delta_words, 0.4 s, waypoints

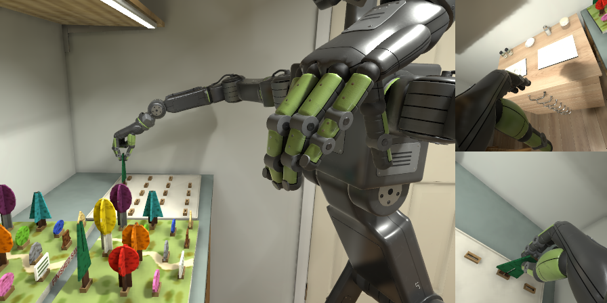R -382 321 1185, -13 99 -1, -99 -13 -6, 2, tips 15 37 125, 24 54 126, 6 54 126, -10 40 66, -21 39 60. L 97 78 284, 0 100 0, 93 0 37, 96, tips 15 12 123, 21 -106 124, 4 -106 125, -13 -107 122, -28 -104 102. Base. Camera 1282, 1 24 97, 100 -2 0

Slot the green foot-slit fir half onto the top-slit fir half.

R up 47 near 5 ccw 3 close 2t506543475i496481489m498479487r500500496l501501496 L left 1 B500500500
